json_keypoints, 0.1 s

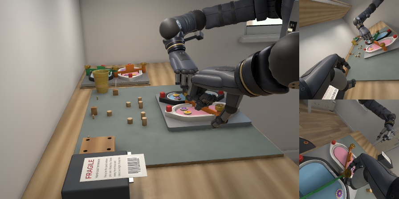R 479 9 72, 0 -1 -100, -26 96 -1, 12, tips 12 28 124, 15 65 125, 6 43 71, -9 40 62, -21 39 56. L 525 367 147, 19 -36 -91, -42 81 -41, 22, tips 15 -21 124, 15 -72 125, 6 -43 74, -10 -40 66, -22 -39 59. Base. Camera 683 869 360, -8 -94 -33, -99 10 -3
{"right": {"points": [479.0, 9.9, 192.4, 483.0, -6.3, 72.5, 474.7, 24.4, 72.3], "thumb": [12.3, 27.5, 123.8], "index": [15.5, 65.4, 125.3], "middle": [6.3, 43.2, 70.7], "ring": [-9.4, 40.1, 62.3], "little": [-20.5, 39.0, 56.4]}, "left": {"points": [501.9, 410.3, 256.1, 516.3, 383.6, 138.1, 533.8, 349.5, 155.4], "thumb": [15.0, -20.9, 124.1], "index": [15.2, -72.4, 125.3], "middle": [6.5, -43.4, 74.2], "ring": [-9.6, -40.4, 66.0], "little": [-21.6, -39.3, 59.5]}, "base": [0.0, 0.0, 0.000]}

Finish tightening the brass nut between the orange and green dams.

{"right": {"points": [478.6, 9.5, 193.2, 478.0, -0.7, 73.2, 480.2, 19.2, 73.2], "thumb": [16.7, 39.8, 121.1], "index": [16.6, 52.9, 122.3], "middle": [6.3, 43.1, 68.4], "ring": [-10.4, 40.1, 59.3], "little": [-20.1, 39.7, 54.9]}, "left": {"points": [501.8, 410.5, 256.1, 516.2, 383.7, 138.1, 533.7, 349.8, 155.4], "thumb": [15.1, -20.3, 124.3], "index": [15.9, -72.6, 125.5], "middle": [6.4, -43.5, 74.4], "ring": [-9.7, -40.3, 65.6], "little": [-21.4, -39.3, 59.5]}, "base": [0.1, 0.0, 0.000]}
